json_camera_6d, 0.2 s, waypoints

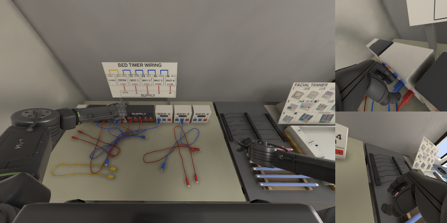R 380 188 586, -10 55 83, 71 -55 45, 27, tips 13 19 104, 17 59 105, 3 59 105, -11 59 102, -23 62 91. L -346 50 766, 0 49 87, 96 23 -13, 28, tips 13 -19 105, 18 -59 105, 3 -59 105, -11 -59 102, -23 -61 92. Base. Head 0 50. Camera 705, 0 -64 -77
{"right": {"position": [0.380, 0.188, 0.586], "rotation": [-0.700, -0.628, 0.339, 0.708, -0.547, 0.447], "gripper": 0.027, "thumb": [0.013, 0.019, 0.104], "index": [0.017, 0.059, 0.105], "middle": [0.003, 0.059, 0.105], "ring": [-0.011, 0.059, 0.102], "little": [-0.023, 0.062, 0.091]}, "left": {"position": [-0.346, 0.050, 0.766], "rotation": [0.267, -0.843, 0.468, 0.964, 0.232, -0.131], "gripper": 0.028, "thumb": [0.013, -0.019, 0.105], "index": [0.018, -0.059, 0.105], "middle": [0.003, -0.059, 0.105], "ring": [-0.011, -0.059, 0.102], "little": [-0.023, -0.061, 0.092]}, "base": [0.000, 0.000, 0.000], "head": [0.001, 0.878]}

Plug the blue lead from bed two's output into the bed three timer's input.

{"right": {"position": [0.380, 0.188, 0.586], "rotation": [-0.700, -0.628, 0.340, 0.708, -0.547, 0.447], "gripper": 0.028, "thumb": [0.013, 0.020, 0.104], "index": [0.017, 0.060, 0.106], "middle": [0.003, 0.060, 0.105], "ring": [-0.011, 0.059, 0.102], "little": [-0.023, 0.061, 0.092]}, "left": {"position": [-0.302, 0.068, 0.745], "rotation": [0.615, -0.699, 0.365, 0.785, 0.497, -0.370], "gripper": 0.027, "thumb": [0.013, -0.019, 0.105], "index": [0.018, -0.059, 0.105], "middle": [0.003, -0.059, 0.106], "ring": [-0.011, -0.059, 0.102], "little": [-0.023, -0.061, 0.092]}, "base": [0.000, 0.000, 0.000], "head": [0.000, 0.878]}
